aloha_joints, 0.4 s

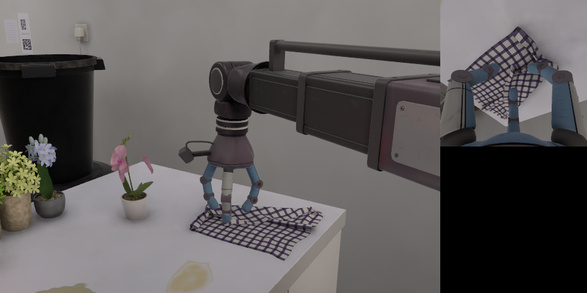R joints -17 112 112 2 -90 35, 683 204 1017, -1 3 -100, 95 -31 -2, 56, tips 0 -36 146, 31 18 147, -31 18 146. Torso joints 783. Camera -77 369 1367, 94 -18 -28, -19 -98 0
[-0.299, 0.112, 0.112, 0.034, -1.568, 0.617, 0.39, 0.000, -0.036, 0.146, 0.031, 0.018, 0.147, -0.031, 0.018, 0.146, 0.783]

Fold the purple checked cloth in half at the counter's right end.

[-0.299, 0.112, 0.112, 0.036, -1.569, 0.617, 0.39, 0.000, -0.036, 0.146, 0.031, 0.018, 0.147, -0.031, 0.018, 0.146, 0.780]
